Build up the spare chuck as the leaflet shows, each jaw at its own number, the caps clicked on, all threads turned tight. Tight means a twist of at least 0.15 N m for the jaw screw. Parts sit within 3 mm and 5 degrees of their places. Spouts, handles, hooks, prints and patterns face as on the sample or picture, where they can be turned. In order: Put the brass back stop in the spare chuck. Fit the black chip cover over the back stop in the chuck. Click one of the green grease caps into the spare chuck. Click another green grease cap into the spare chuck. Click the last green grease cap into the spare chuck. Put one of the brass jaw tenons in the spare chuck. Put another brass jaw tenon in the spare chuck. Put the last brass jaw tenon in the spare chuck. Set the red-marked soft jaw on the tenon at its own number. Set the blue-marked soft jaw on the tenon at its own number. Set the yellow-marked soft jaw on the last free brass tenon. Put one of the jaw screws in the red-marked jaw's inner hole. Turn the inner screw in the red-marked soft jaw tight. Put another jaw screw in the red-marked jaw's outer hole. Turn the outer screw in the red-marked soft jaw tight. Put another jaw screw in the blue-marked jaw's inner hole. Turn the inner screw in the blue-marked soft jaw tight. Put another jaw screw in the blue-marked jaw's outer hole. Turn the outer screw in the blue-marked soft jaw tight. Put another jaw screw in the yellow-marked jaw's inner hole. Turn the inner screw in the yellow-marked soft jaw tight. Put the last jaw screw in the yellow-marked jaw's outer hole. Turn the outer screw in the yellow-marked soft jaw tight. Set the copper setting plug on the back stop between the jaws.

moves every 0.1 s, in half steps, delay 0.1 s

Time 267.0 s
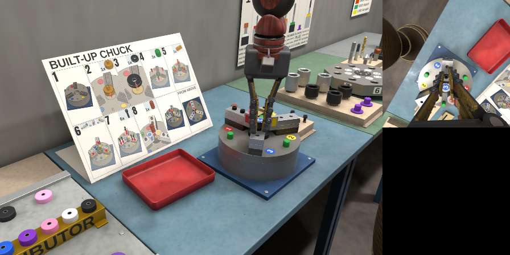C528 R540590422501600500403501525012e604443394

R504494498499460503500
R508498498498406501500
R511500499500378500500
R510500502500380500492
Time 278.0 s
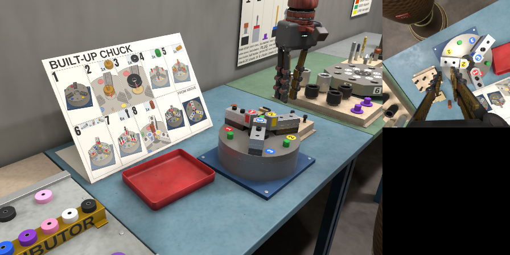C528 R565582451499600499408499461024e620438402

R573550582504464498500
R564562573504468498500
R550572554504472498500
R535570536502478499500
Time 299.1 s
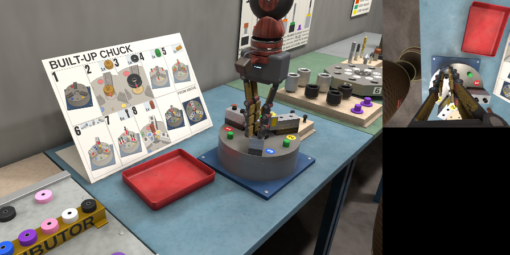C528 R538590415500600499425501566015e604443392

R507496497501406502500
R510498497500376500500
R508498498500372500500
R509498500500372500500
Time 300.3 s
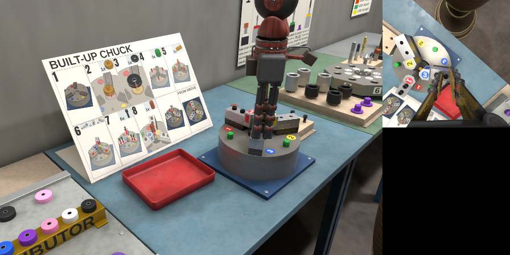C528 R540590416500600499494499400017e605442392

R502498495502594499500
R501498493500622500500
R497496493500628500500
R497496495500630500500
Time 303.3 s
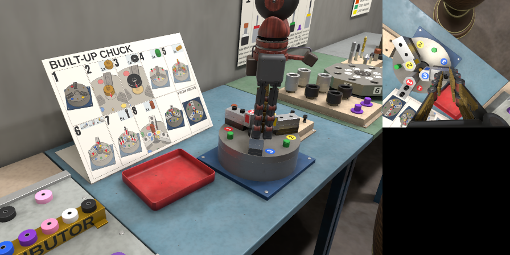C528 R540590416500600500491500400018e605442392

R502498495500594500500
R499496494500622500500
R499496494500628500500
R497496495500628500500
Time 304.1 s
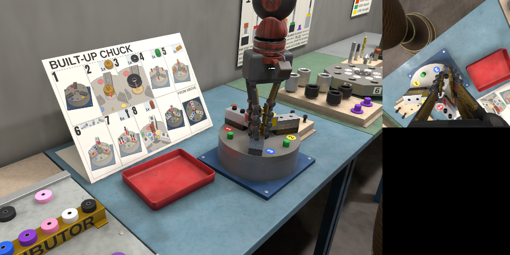C528 R539590415500600500400500492013e604442391

R498496501500622500510
R500494500500582500505
R502494499500530500500
R505494497500460500500
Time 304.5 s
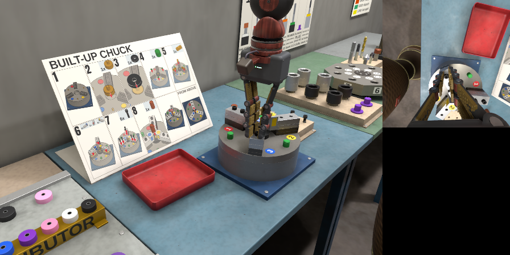C528 R538590415500600500423500564012e604443392

R507494497500406500500
R510496497501376502500
R508498498501372502500
R509498500500372500500
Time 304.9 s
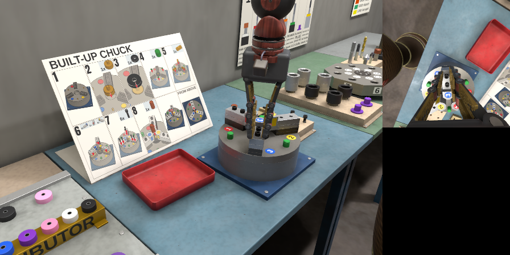C528 R538590415500600500402500519018e604442391

R510498502500370500500
R508498503500370500500
R508498503500372500500
R507496505500372500500
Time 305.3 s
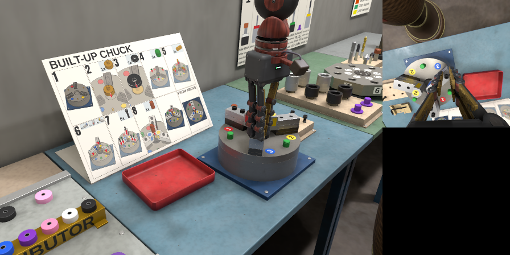C528 R540590415500600500424500435018e605442391

R505496506500378500491
R503496505500418500500
R503498501500470500500
R503498496500540500500
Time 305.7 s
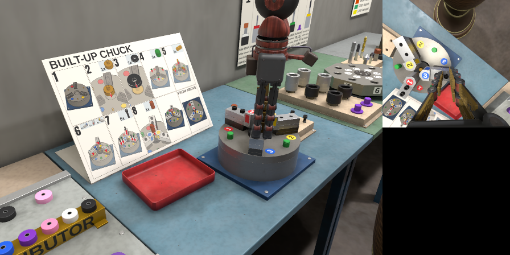C528 R540590416500600500491500400017e605442392

R501496493500594500500
R501496493500622500500
R499496494500628500500
R497496495500630500500
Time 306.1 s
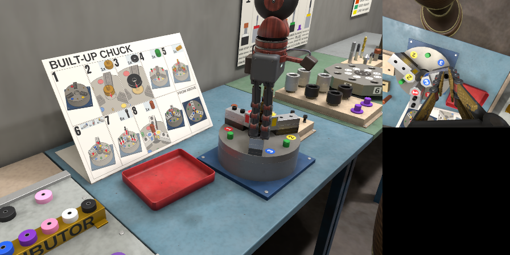C528 R540590416500600500445500417012e605442392

R497496495500630500500
R496496497500628500500
R497496499500628500500
R497496499500628500500
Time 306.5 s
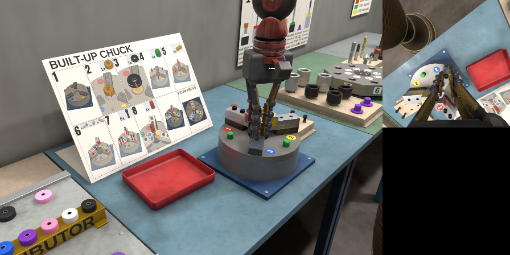C528 R539590415500600500400500491012e604442391

R498496501500622500510
R500496500500582500505
R502494499500530500500
R505494497500460500500
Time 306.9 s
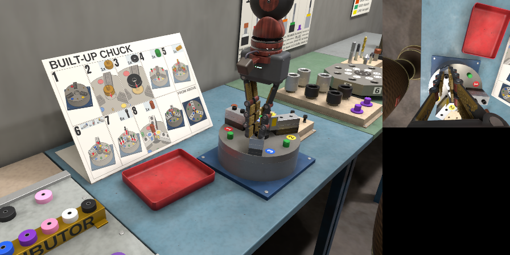C528 R538590415500600500423500564012e604443392

R509494496500406500500
R510496497501376502500
R508498498501372502500
R509498500500372500500
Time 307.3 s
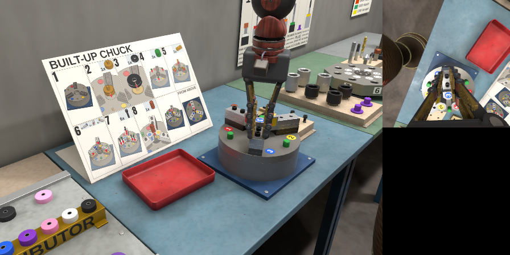C528 R539590415500600500402500519017e604442391

R510498502500372500500
R508498503500370500500
R506496504500370500500
R505496506500370500500
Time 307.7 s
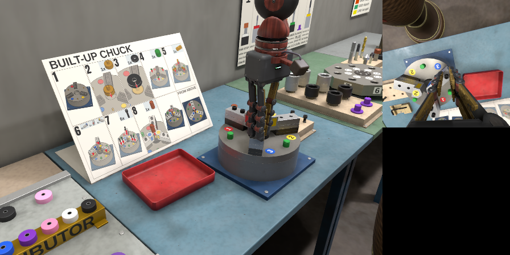C528 R540590415500600500424500436017e605442391

R505498506500380500492
R504498505500418500500
R503496501500470500500
R503496496500540500500
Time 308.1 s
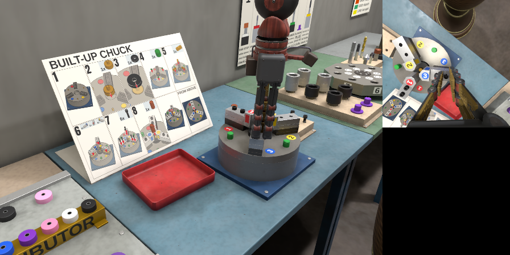C528 R540590416500600500491500400017e605442392

R501496493500594500500
R500498491500624500500
R498496492500630500500
R499496494500630500496
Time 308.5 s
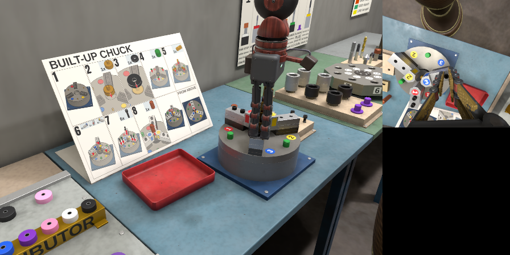C528 R540590416500600500445500417012e605442392

R497496495500628500500
R496496497500628500500
R496496497500628500500
R497496499500630500500
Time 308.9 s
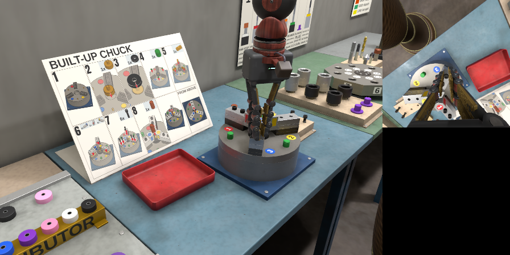C528 R539590415500600500400500491012e604442391

R498496501500622500500
R500496500500580500500
hold
hold
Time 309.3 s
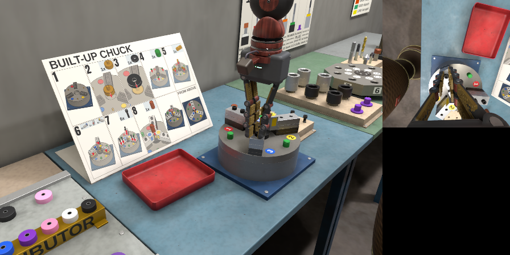C528 R538590415500600500423500564012e604443392

R504496498500500500500
hold
hold
R504494498500502500510
R504494498500496500505
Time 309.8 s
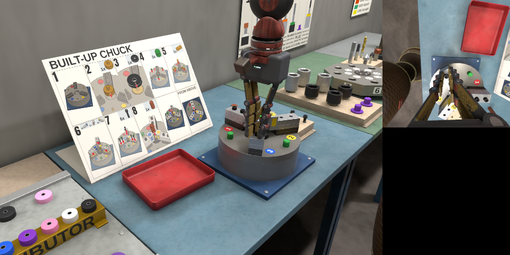C528 R538590415500600500425500566012e604443392

R505494497500454500500
R509494496500406500500
R509494496501376502500
R510494497501370502500
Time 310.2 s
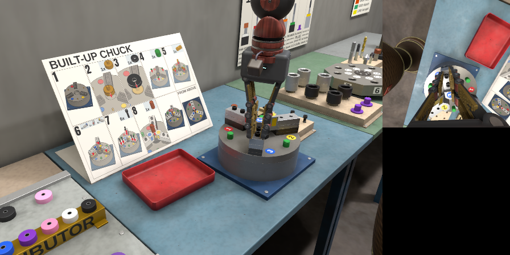C528 R538590415500600500405500531017e604442391

R509496500500372500500
R508498503500372500500
R506500504500372500500
R509500505500370500500
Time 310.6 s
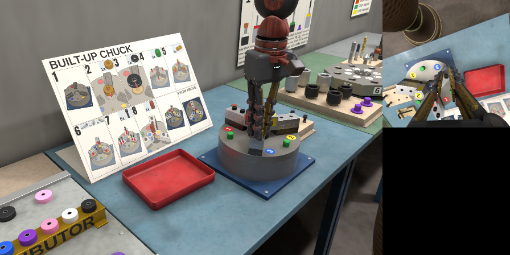C528 R540590415500600500417500445017e605442391

R507498505500370500500
R505496506500378500483
R504496505500418500500
R503498501500470500500
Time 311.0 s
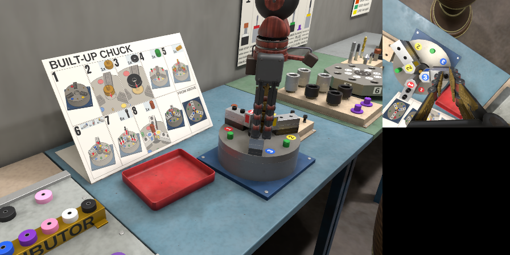C528 R540590416500600500488500401017e605442392

R503498496500538500500
R501496493500590500500
R499496494500618500500
R499496494500624500500
